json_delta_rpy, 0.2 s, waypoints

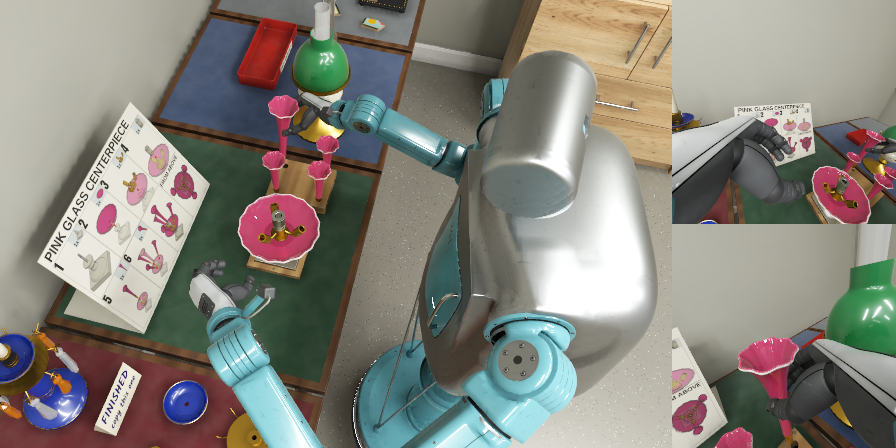R 479 -427 181, 74 28 -61, 36 -93 1, 21, tips 15 28 124, 24 64 125, 6 63 125. L 496 60 346, -23 -73 -65, -96 29 0, 40, tips 15 -19 125, 24 -74 126, 6 -75 125. Base. Camera 307 537 1308, 2 -53 -85, -100 -9 4

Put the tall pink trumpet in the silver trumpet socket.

{"right": {"position": {"x": -2.8, "y": 29.9, "z": 110.0}, "rotation": {"roll": -1.7, "pitch": 0.8, "yaw": 19.9}, "grip": 0.07, "thumb": {"thumb_x": 1.6, "thumb_y": 10.4, "thumb_z": -2.6}, "index": {"index_x": -0.9, "index_y": -6.4, "index_z": -1.7}, "middle": {"middle_x": -0.3, "middle_y": -3.1, "middle_z": -2.0}}, "left": {"position": {"x": 0.5, "y": 0.2, "z": 0.5}, "thumb": {"thumb_x": -0.1, "thumb_y": -0.4, "thumb_z": 0.2}, "index": {"index_x": 0.0, "index_y": -0.2, "index_z": 0.0}, "middle": {"middle_x": 0.0, "middle_y": -0.4, "middle_z": 0.0}}, "base": {"forward": 0.3, "left": -0.4, "turn_left": 0.0}}
